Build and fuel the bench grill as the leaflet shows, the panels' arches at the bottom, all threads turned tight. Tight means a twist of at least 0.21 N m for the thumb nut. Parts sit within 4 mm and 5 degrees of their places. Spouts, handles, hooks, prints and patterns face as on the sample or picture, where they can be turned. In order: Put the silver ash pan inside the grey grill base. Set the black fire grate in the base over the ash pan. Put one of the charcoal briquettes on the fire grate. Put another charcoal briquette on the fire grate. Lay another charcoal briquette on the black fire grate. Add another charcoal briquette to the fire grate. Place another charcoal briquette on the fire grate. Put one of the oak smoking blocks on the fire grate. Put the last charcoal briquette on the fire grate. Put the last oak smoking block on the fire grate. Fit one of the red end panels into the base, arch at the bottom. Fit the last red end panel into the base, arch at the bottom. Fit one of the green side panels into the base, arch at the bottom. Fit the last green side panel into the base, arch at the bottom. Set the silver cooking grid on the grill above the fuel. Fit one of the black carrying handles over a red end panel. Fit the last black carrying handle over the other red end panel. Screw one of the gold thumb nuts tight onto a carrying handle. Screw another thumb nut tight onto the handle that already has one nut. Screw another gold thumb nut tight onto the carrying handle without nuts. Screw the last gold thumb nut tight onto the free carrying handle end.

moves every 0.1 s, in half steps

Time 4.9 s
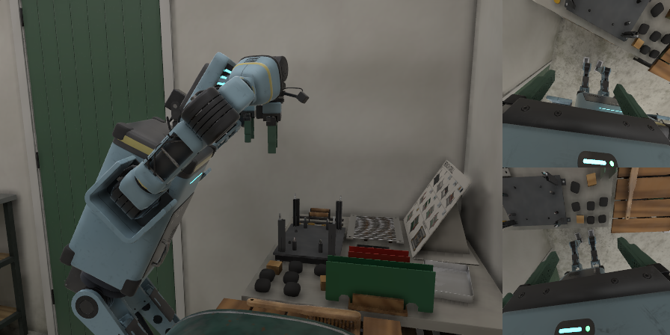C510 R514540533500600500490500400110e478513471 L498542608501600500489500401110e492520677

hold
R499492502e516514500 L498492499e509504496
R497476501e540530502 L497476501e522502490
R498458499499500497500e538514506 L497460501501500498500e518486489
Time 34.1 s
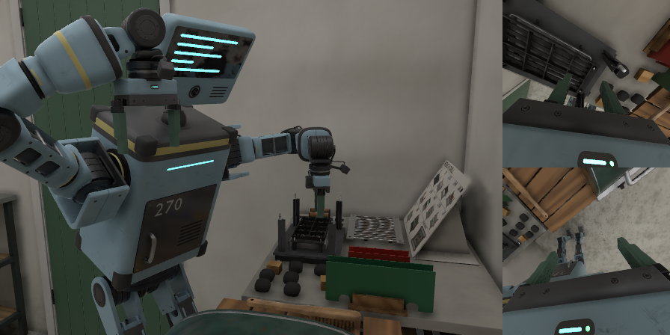C510 R451527446500600499437500422110e388510420 L553596562500600500499500400054e546546639

L491472407500470500500
L495478421498474499500
L496494447498482499500
L497504468500490500500
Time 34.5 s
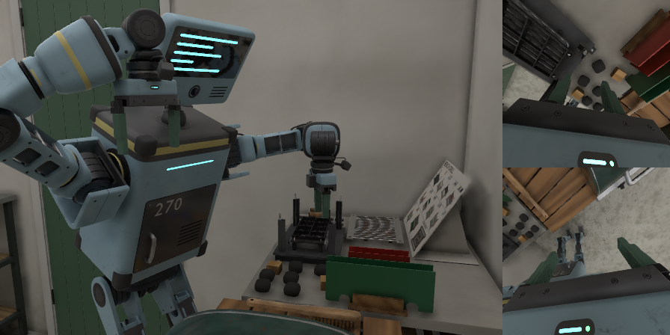C510 R451527446500600499437500422110e388510420 L551592545501600500518500402054e555541623

L499504486500496500500
hold
hold
B500500501
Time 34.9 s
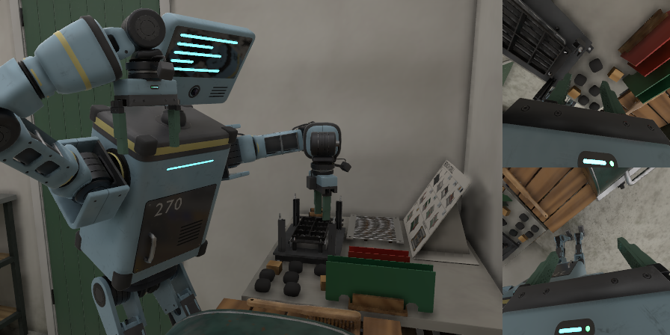C510 R451527446500600499437500422110e388510420 L551592543501600500520500402054e556541621

B498500511
B495500528
B491501545
B489501556
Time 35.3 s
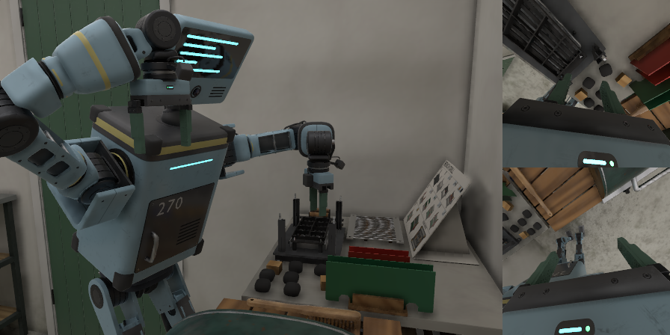C510 R458527450500600500445500417110e396510418 L549592557501600500529500404054e549541631

B489500560
B490500556
B492500544
B495500526
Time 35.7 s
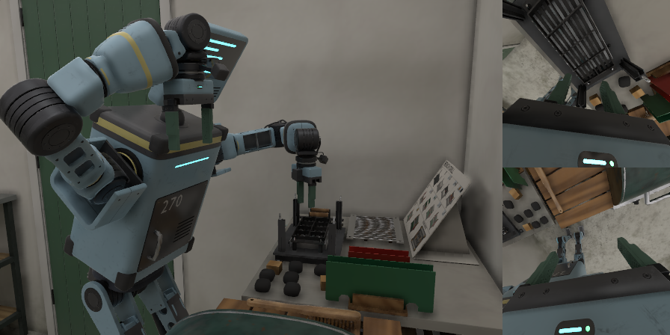C510 R470527459500600499458500409110e414510418 L543592577501600500543500410054e530541652

hold
hold
hold
hold
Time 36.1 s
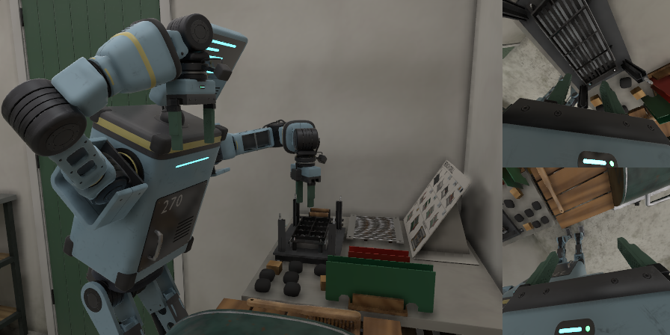C510 R470527458500600499458500409110e416510418 L543592578501600500543500410054e528541654

hold
L501496491500498500500
L503496479500494500500
L508504458500486500500
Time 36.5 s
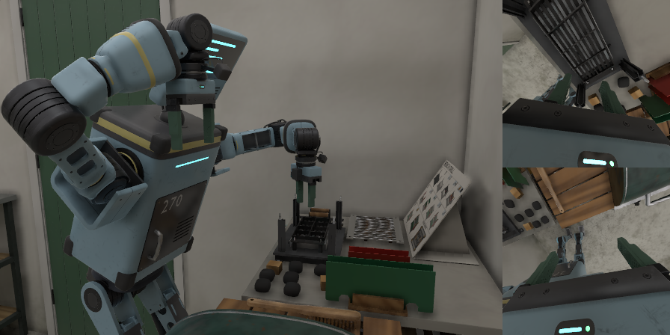C510 R470527459501600499458500409110e416510418 L544592575500600500546500411054e530541652

L511514437500478500500
L513524417500472500500
L514532407500470500500
L516538401498470499500e538504406
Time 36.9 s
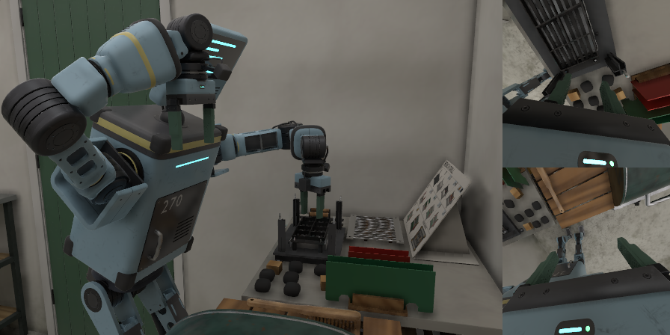C510 R470527459500600499458500409110e416510418 L547598557500600500563500423054e538541636

L516544403498468499500e530508407
L515554409498470499500e524518410
L514564420498474499500
L510574439498480499500
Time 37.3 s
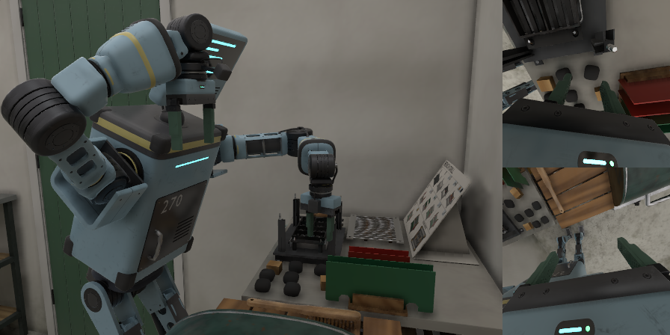C510 R470527459500600499458500409110e416510418 L550610538500600500578500437054e544545617

L507576456498486499500
L505564475498492499500
L503546490
L501524498
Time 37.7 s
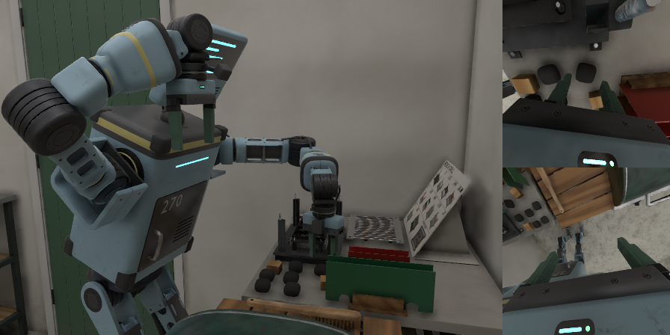C510 R470527459500600499458500409110e416510418 L550622533500600499581499442054e545552610

L500510500500500500500
L500500500
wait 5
L501500498
hold
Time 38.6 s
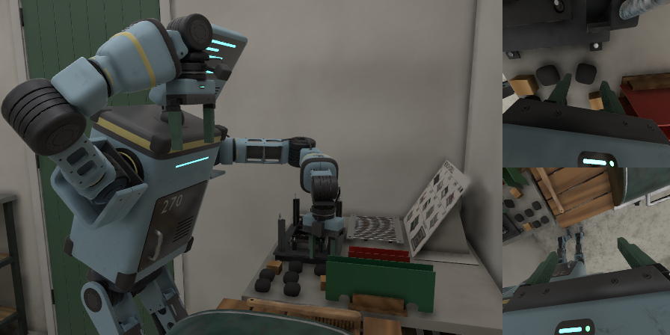C510 R470527459500600499458500409110e416510418 L550622533500600499581499442054e545553610

hold
hold
L500510500
L500520500
L499532502e500510496
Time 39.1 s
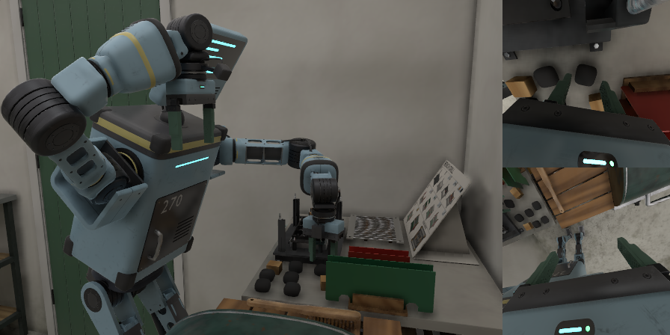C510 R470527459500600499458500409110e416510418 L551624533500600499581499442054e545554609

L499538502500502500500e500512493
L500532500
L500520500
L500510500
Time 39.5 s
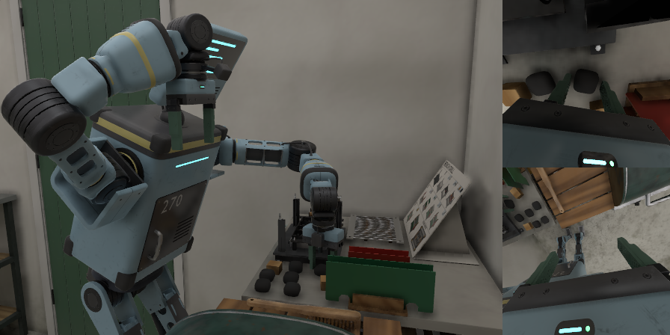C510 R470527459500600499458500409110e416510418 L550631533500600499581499441054e544556608

L500504500
hold
L500500500500500500497
hold
L500500500500500500497
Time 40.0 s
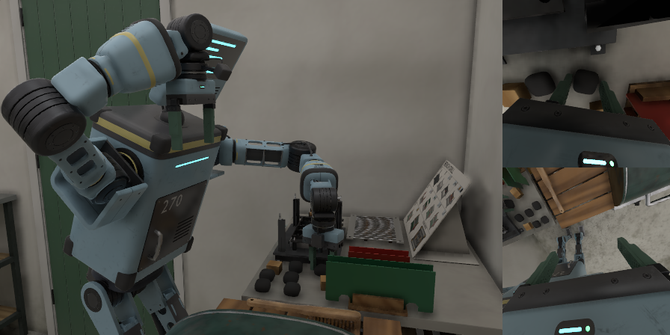C510 R470527459500600499458500409110e416510418 L550631533500600499581499441051e544557608

hold
L500500500500500500497
hold
L500500500500500500497
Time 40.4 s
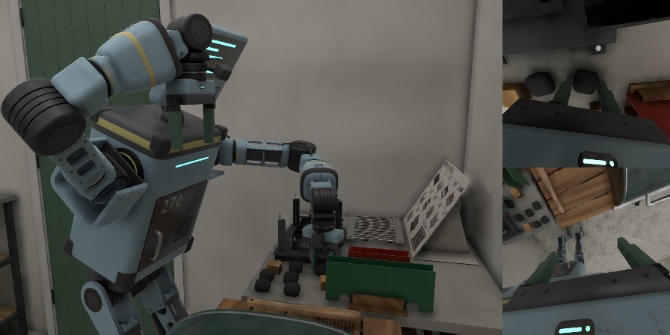C510 R470527459500600499458500409110e416510418 L550631533500600499581499441045e544557608

hold
L500500500500500500497
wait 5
L500490500
L500476500
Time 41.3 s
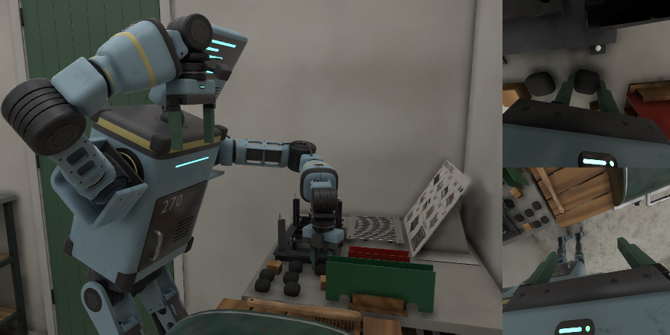C510 R470527459500600499458500409110e416510418 L550631533500600499581499441041e544557608

L502454501
L501434503
L501412505500498500500
L500400512e499446518
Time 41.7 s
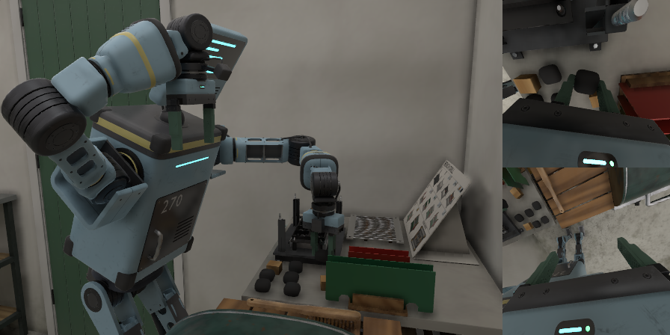C510 R470527459500600499458500409110e416510418 L551617534500600499581499441041e545551611

L501396519502496501500e496442523
L503398527502494501500e494450527
L506406542500492500500e490458545
L507420560500488500500e486464561
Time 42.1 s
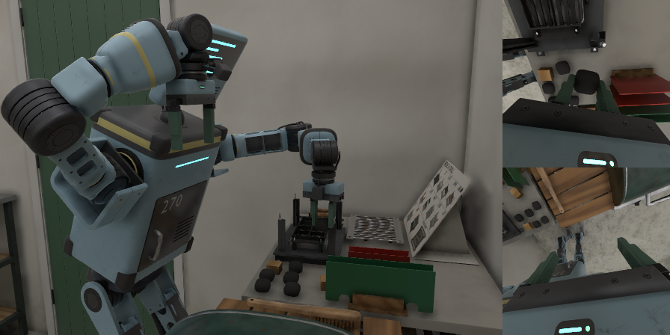C510 R470527458500600500458500409110e416510418 L551596540500600499583499445041e543539618

L510444579500484500500
L512474592502482501500
L512502599502480501500
L512522599500480500500
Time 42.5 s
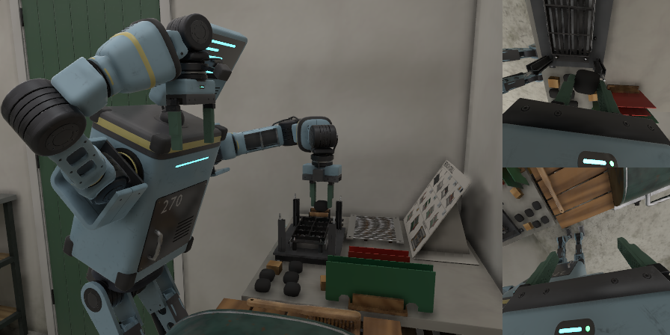C510 R470527459501600500458500409110e416510418 L553588556500600500589499454041e538538635

L511540597500482500500
L511552589500484500500
L509564569500486500500e469522554
L506572550502490501500
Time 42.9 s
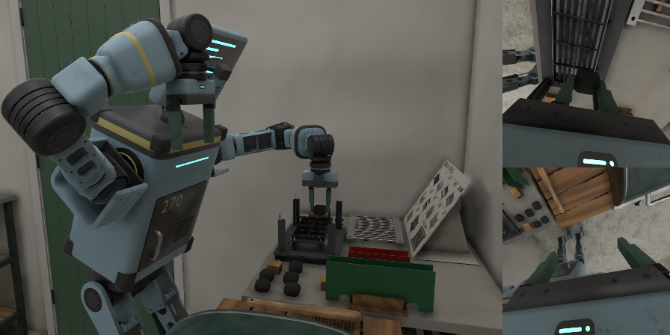C510 R470527459501600499458500409110e416510418 L556599577501600499595499468041e531544651

L503560527502494501500
L502546513
L501522503
L500508500
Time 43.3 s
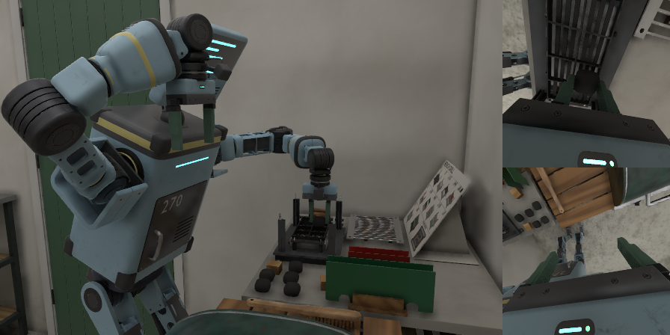C510 R470527459501600499458500409110e416510418 L556609581500600500595500470041e529547653

hold
hold
L500512500498500499500
L500522500
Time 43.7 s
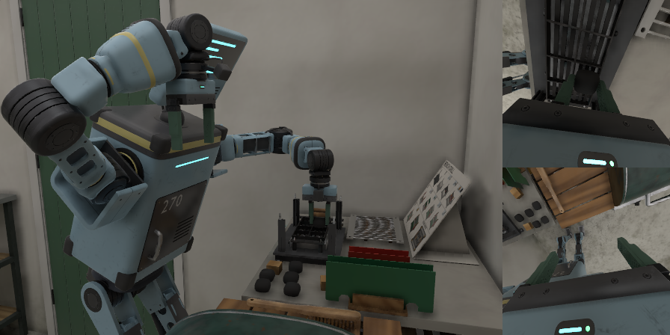C510 R470527459500600499458500409110e416510418 L556611581500600499595499470041e529547654

L499526502
L500522500
L500514500
L500506500
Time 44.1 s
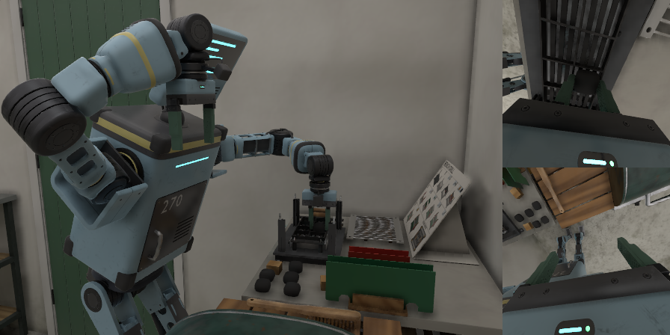C510 R470527459500600499458500409110e416510418 L556615581500600499595499470041e529549654

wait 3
L500502500
L500504500
hold
L499504502500500500503
hold
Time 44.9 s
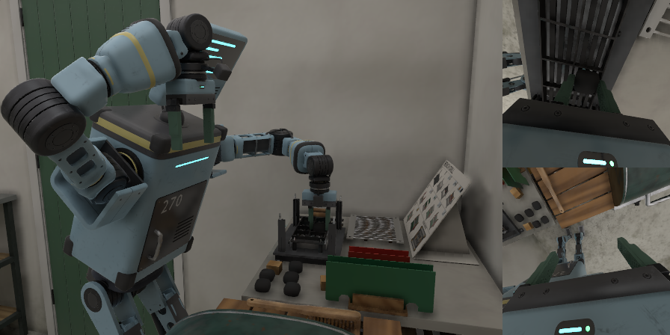C510 R470527459500600499458500409110e416510418 L556615581501600499595499470044e529549654

L497502501
L500492500
L498476499
L498456496500502500500
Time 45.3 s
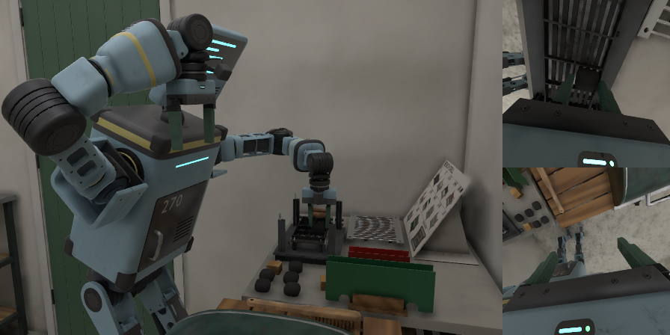C510 R470527459500600499458500409110e416510418 L556612581501600499595499470044e529549654

L493446492500506500505
L483448477500514500500e508474486
L472458461500522500500
L464474447500532500500
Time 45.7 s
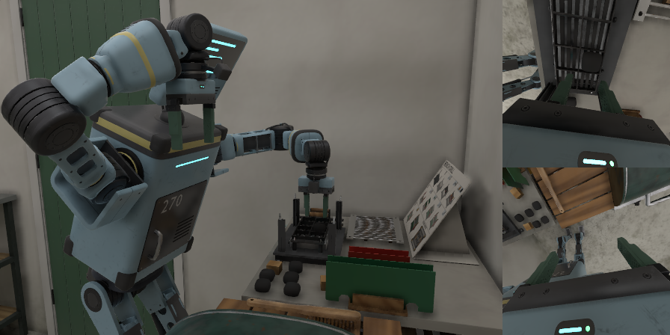C510 R470527459500600499458500409110e416510418 L552602575501600499591499458049e530544651

L456490440500536500500
L453500436500538500500
L453506436500538500500
L453514436500538500500
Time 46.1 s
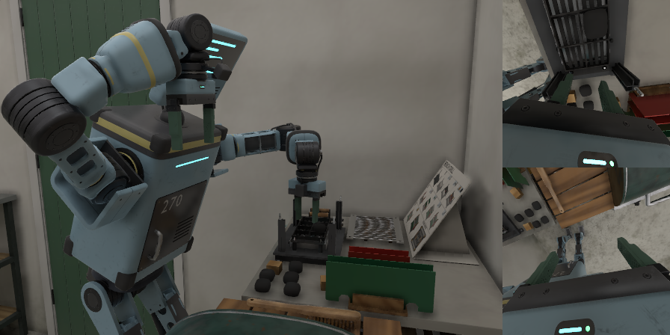C510 R470527459500600499458500409110e416510418 L542602562501600499575499434049e536543641

L453516436500538500500e526500439
L452520435500540500500e524496433
L453522436500538500500
L453522436499538502500
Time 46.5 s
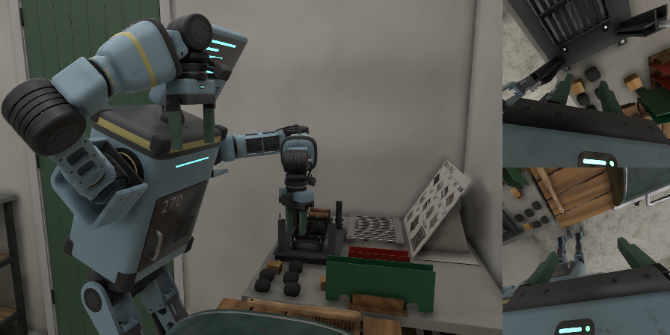C510 R470527459500600499458500409110e416510418 L533606549501600500556499417049e542544626

L453522436499538502497
L454524435500538500500
L454526435500538500500
L452526435500540500500
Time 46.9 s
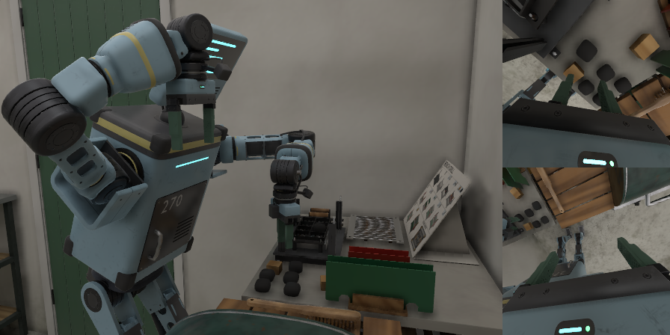C510 R470527459500600499458500409110e416510418 L521612534500600500527500404046e545547610

L453524436500538500500e500510419
L453526436500538500500e496510419
L455528437498538499503e490514421
L456528440498536499500e487518426
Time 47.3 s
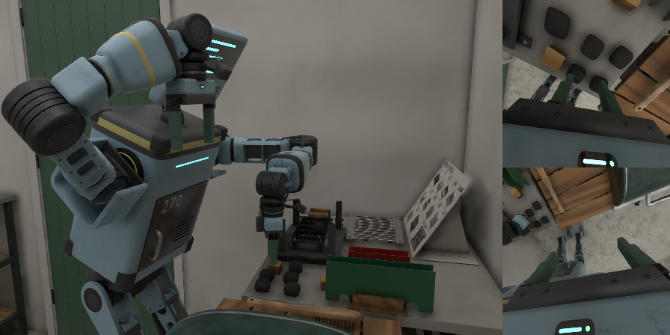C510 R470527459500600499458500409110e416510418 L513617522500600500502500400048e544550592

L460526445500532500500e487518435
L469524457499526502500e486516448
L477522471499518502500
L489514487498508499500
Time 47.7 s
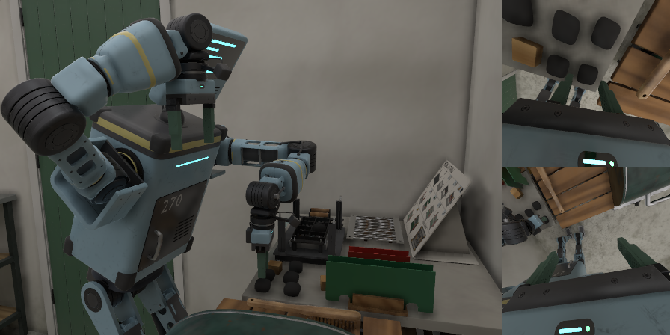C510 R470527459501600499458500409110e416509418 L505622512500600500482500402049e541553580

L498506496
L501500498500500500500
hold
L500500500
hold
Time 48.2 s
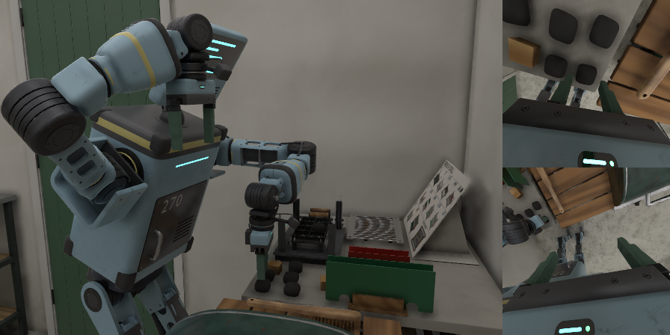C510 R470527459500600499458500409110e416510418 L505623512500600500482500402049e541554579

hold
L500508500500502500500
L498520499500504500500
L498532499500506500500
L500536500
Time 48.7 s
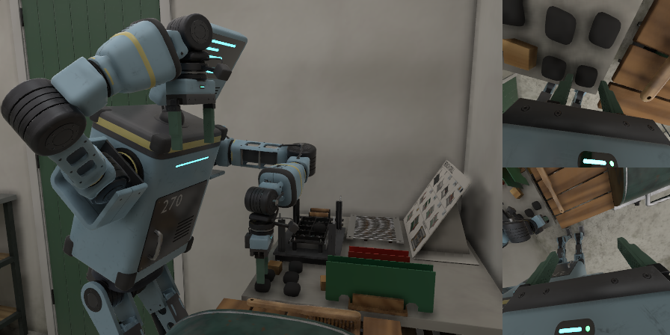C510 R470527459500600499458500409110e416510418 L505626512500600500479500402049e540556579

L500530500
L500520500
hold
L500502500
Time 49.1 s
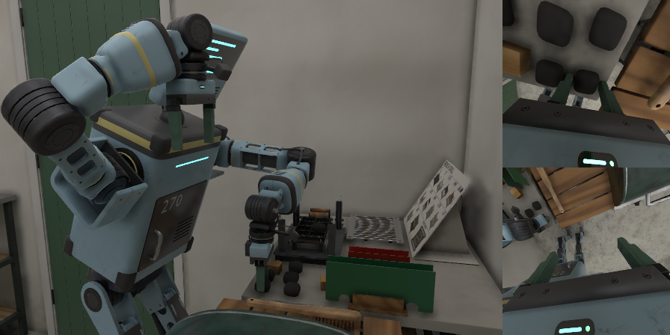C510 R470527459500600499458500409110e416510418 L505631512500600500478500402049e540559579

L501500498500500500497
hold
L500500500500500500497
hold
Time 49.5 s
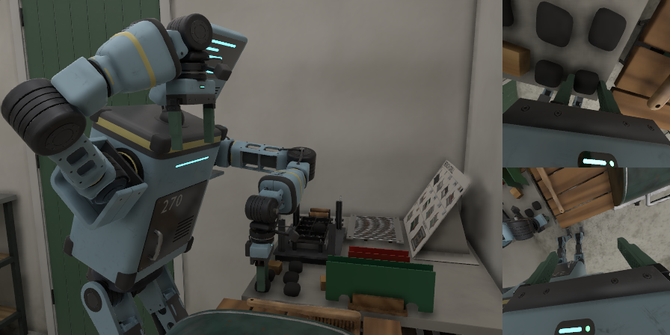C510 R470527459500600499458500409110e416510418 L505631512500600500479500402043e540559579

L500500500500500500497
hold
L500500500500500500497
hold
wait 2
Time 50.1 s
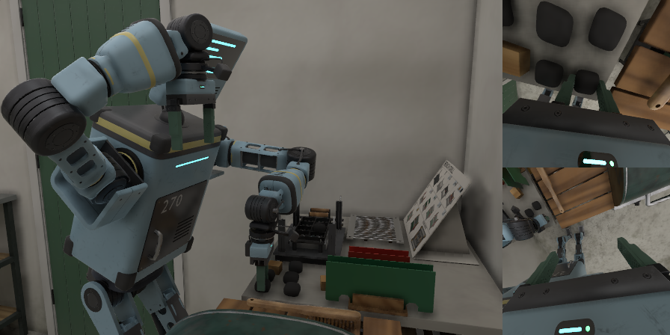C510 R470527459500600499458500409110e416510418 L505631512500600500478500402040e540559579

L500488500
L500474500
L501448503
L504428509500496500500e506454513
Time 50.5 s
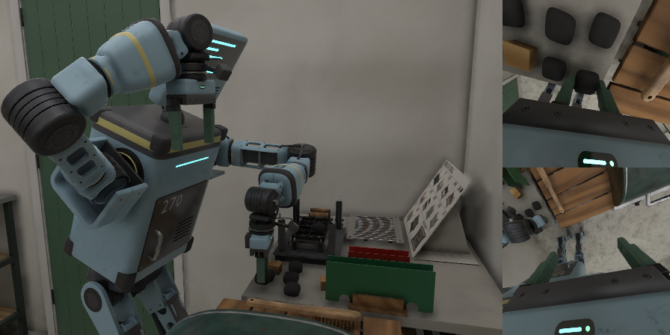C510 R470527459500600499458500409110e416510418 L505625512500600500478500402040e540556579

L516412525500488500500e512442532
L527410545500480500500
L539422564500472500500
L548432576500466500500
